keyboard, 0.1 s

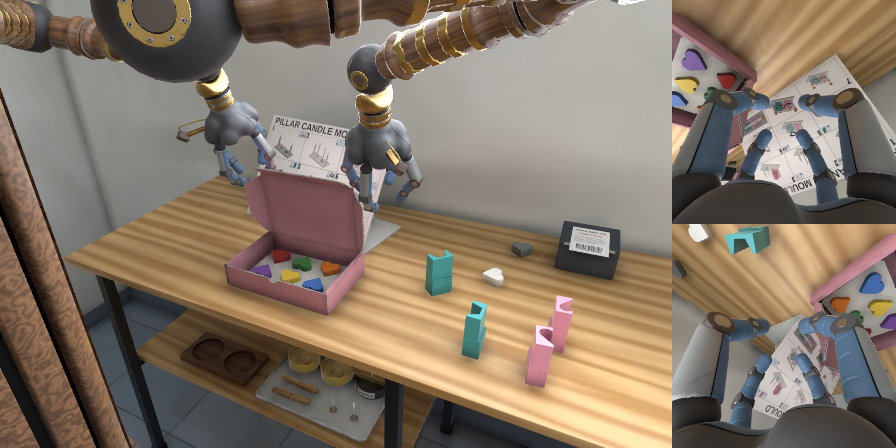R 80 413 921, 9 94 32, -89 -6 45, 63, tips 0 -41 179, 42 0 179, -1 41 179, -42 0 179. L -222 414 1084, 20 95 26, -87 6 49, 63, tips 0 41 179, 41 0 179, 0 -41 179, -41 0 179. Base. Camera 1425, -2 47 88, 100 4 0

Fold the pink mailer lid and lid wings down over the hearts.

R> a4 f3 w2 L> d4 f4 s4
